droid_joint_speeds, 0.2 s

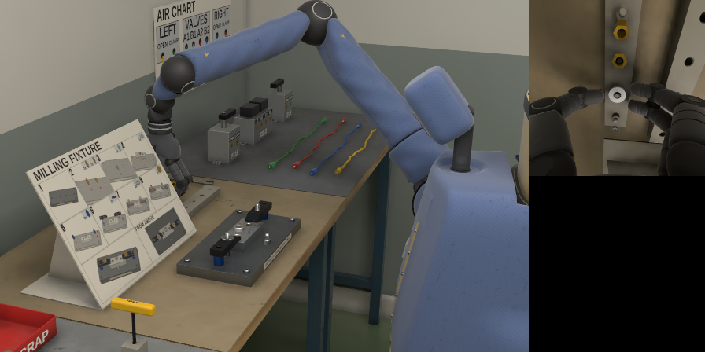R joints 138 22 -130 95 -67 40 -16, 800 -141 22, 4 0 -100, -99 14 -4, 37, tips 0 -31 159, 15 29 160, -15 29 160. Torso joints 307. Base. Camera 133 1724 766, 19 -92 -33, -98 -21 2

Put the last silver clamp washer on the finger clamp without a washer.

[0.00, 0.00, 0.00, 0.00, 0.00, 0.00, 0.00, 0.83, 0.000, 0.035, -0.005, 0.000, -0.026, 0.001, 0.000, -0.030, 0.002, 0.000, 0.000, 0.000, 0.00]
